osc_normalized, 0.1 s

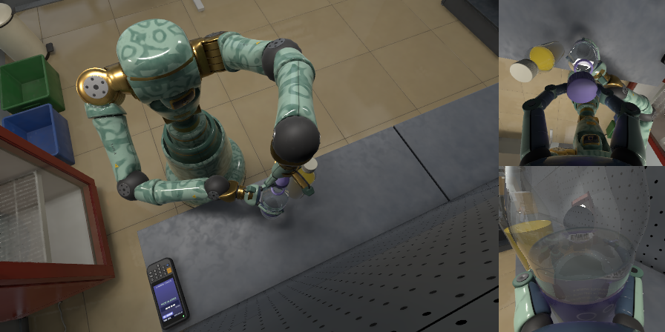R 514 159 110, 57 82 -2, 82 -57 0, 46, tips 0 -30 96, 0 27 97. L 503 146 259, 0 0 -100, 14 -99 0, 23, tips 0 17 95, 0 -17 93. Camera 635 19 750, -35 15 -92, 40 92 0

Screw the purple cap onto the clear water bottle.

[0.000, 0.000, 0.000, 0.000, 0.000, 0.000, 0.27, 0.000, 0.000, 0.000, 0.000, 0.000, 0.000, 0.002, -0.002, -0.012, 0.000, 0.000, 0.000, 0.79, 0.000, 0.000, 0.000, 0.000, 0.000, 0.000]
